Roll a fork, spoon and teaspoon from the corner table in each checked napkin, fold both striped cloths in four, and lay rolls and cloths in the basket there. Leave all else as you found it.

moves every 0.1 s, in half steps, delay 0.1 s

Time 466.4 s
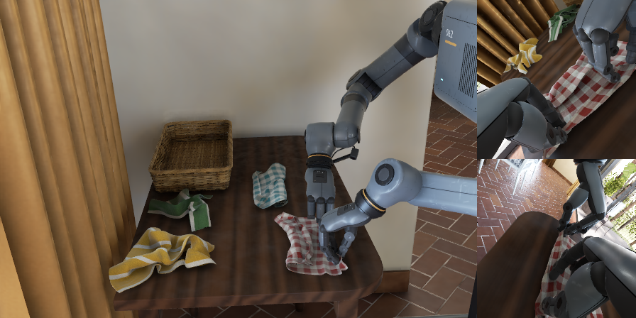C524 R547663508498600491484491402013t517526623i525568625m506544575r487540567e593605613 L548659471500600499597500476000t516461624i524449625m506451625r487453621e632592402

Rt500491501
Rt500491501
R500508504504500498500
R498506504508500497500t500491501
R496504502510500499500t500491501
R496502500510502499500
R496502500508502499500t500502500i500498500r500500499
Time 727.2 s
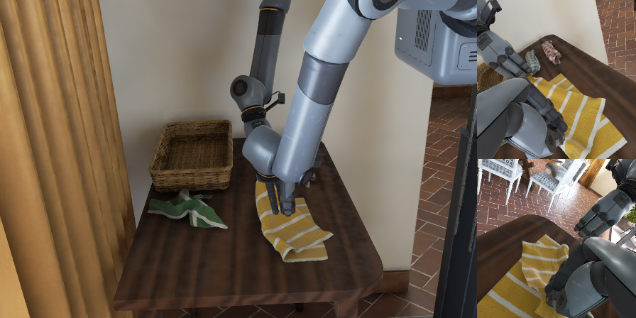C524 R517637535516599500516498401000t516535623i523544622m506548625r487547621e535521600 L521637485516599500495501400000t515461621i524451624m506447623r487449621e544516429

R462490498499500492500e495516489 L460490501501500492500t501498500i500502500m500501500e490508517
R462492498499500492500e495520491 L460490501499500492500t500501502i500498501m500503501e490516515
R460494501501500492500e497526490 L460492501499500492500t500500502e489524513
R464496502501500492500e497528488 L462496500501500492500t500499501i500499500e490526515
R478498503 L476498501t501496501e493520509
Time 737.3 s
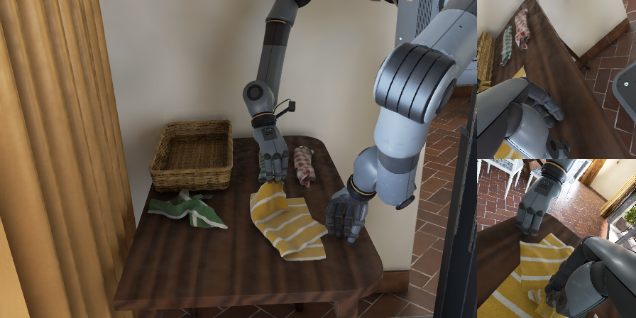C524 R523643534509600500516498401000t516535623i523544622m506548625r487547621e539531610 L557661494483597483519486403029t516476623i526430625m506431625r485430621e559550414

L498490502504496498500i500501500
L496490504509490493500
L493490511515486488500
L486490520518482486500
L481492526520480484500
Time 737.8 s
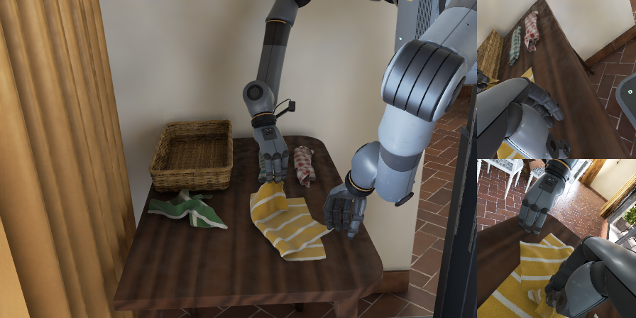C524 R523642534509600500516498401000t516535623i523544622m506548625r487547621e539531610 L557658496489599488524491403029t516476623i526430625m506431625r485430621e561549412

L479492529518482484500
L488494519511490491500
hold
hold
hold
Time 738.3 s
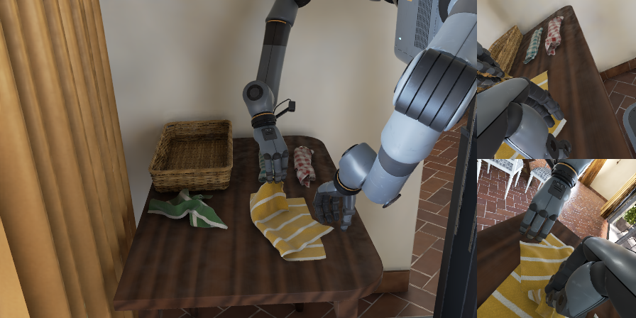C524 R523643534509600500516498401000t516535623i523544622m506548625r487547621e539531610 L553656502500600500536500407029t516476623i526431625m506431625r485430621e565552410

hold
L492508503494500505500
L485512506487500512500
L485514508483502514500
L487512508485502514500
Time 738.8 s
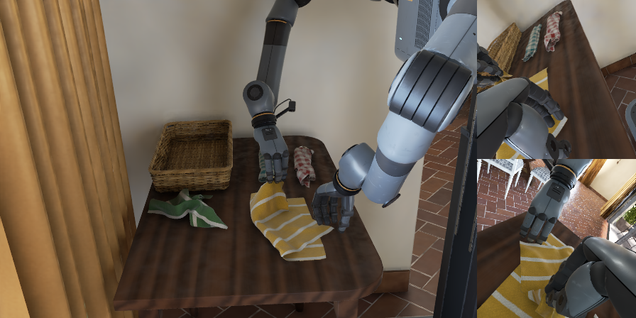C524 R523642534509600500516498401000t516535623i523544622m506548625r487547621e539531610 L552658502496600495536497407029t516476623i526431625m506431625r485430621e562552412

L493510505489500509500
L498510500491500507500e484502518
L502510500e489504513
L500508500
L500508500
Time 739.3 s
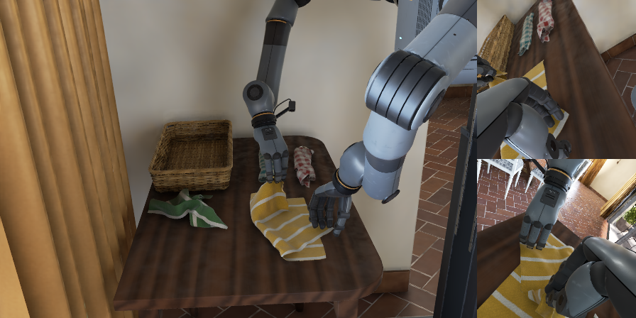C524 R523642534509600500516498401000t516535623i523544622m506548625r487547621e539531610 L550661503488598486536491407029t516476623i526431625m506431625r485430621e557554418

L500506500
L500506500
L500508500
hold
Li500498501
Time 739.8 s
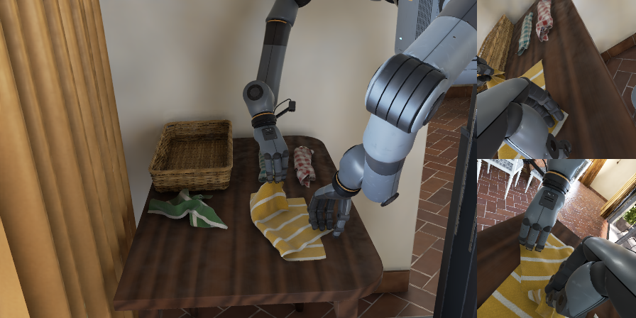C524 R523642534509600500516498401000t516535623i523544622m506548625r487547621e539531610 L549662503488598486535491407028t516476623i525432624m506431625r485430621e557555418

L502506496i500497501
hold
Li500496501
R502502500500500502500 L505506489498502498500
R504502498 L508506483498504498500i500496501
R504502498 L510506481498504498500
R504502496 L512508479498506498500
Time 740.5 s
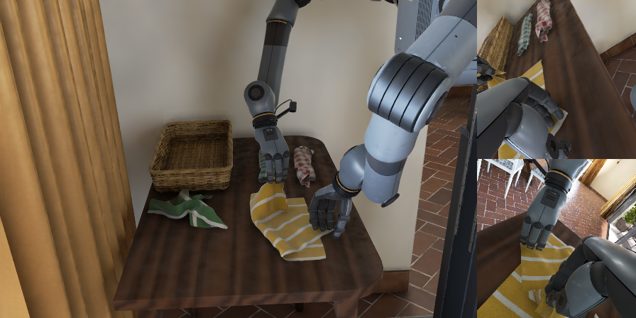C524 R523643534508600500516499401000t516535623i523544622m506548625r487547621e539531610 L550662502488598487534491406030t516476623i526428625m506431625r485430621e558554417

R504504496 L510508479498506498500
R504504498 L510508479498506498500i500502500
R504502498500500502500 L510508479
R506502497 L509508477496504498500i500503500
R506502497 L509508477496506498500i500503499
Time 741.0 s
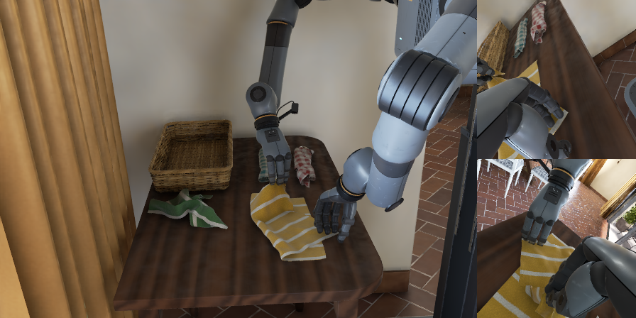C524 R524644533508600500516499401000t516535623i523544622m506548625r487547621e539532610 L552662498488598487529491405030t516476623i526427625m506431625r485430621e561553414

R504504498 L507506477496506498500i500504499
R504504498 L505506477498506498500
R504502498500500502500 L506504479498506498500
R504502498 L506504479498506498500
R504502498 L506504481498508498500
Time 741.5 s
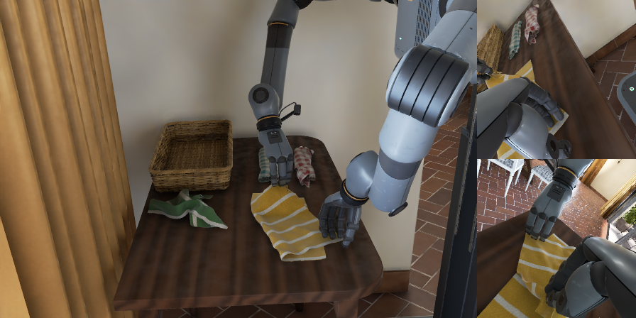C524 R525644533507600500516499401000t516535623i523544622m506548625r487547621e540532610 L554662492488598487524490403028t516476623i525432624m506431625r485430621e562550411

R504504498 L506504481498508498500
R504504498500500502500 L506504479498508498500i500499501
R502502498 L506504479498508498500
R502502498 L506504479498508498500
R504502498 L505504477498506498500
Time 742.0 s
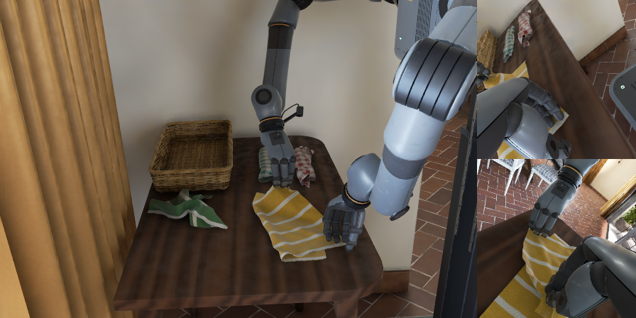C524 R526645532506600500516499401000t516535623i523544622m506548625r487547621e540533610 L555662488488598487516489402029t516476623i526431625m506431625r485430621e564547409

R504502498 L504504479498506500500
L503504488
R500502500 L501504494498502500500i500499500
hold
hold
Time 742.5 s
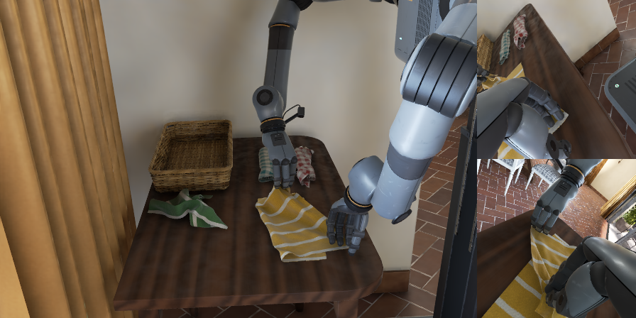C524 R527646532506600500516499401000t516535623i523544622m506548625r487547621e540534610 L556662485488598487512488401029t516476623i526431625m506431625r485430621e565546408

hold
hold
L500500496
L500494496
L500492498
L500490502500500498500
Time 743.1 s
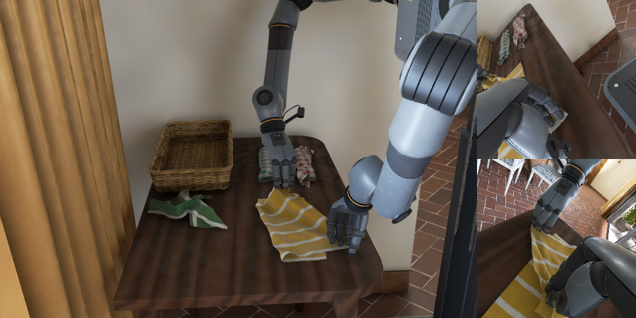C524 R527646532506600500516499401000t516535623i523544622m506548625r487547621e540534610 L556661484488598486512488401029t516476623i526430625m506431625r485430621e565545407

L499488508506500495500i500501500
L496488519511498491500
L495490543516498484500
L493490561520500484500
L495494545515500488500
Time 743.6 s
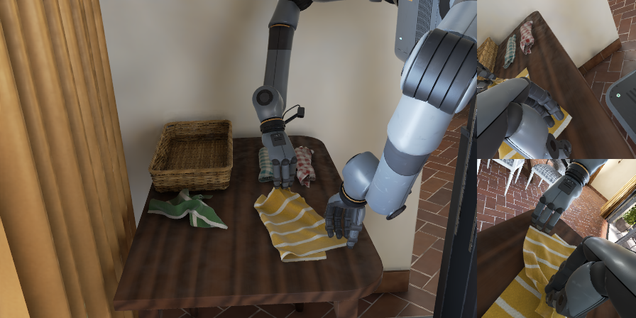C524 R527646532506600500516499401000t516535623i523544622m506548625r487547621e540534610 L556658489495600494512494401029t516476623i526431625m506431625r485430621e565545408

L498498516
hold
hold
hold
hold
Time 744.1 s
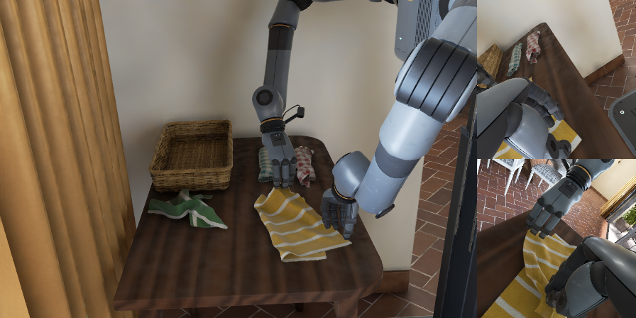C524 R527646532506600500516499401000t516535623i523544622m506548625r487547621e540534610 L555658495500600500512500401029t516476623i526431625m506431625r485430621e564548409

L498504504500494500500t500501500i500498500m500498500r500499500
L497508508500486500500
L495508509500484500500r500499500
L495508509500484502500
L495510511502486502500
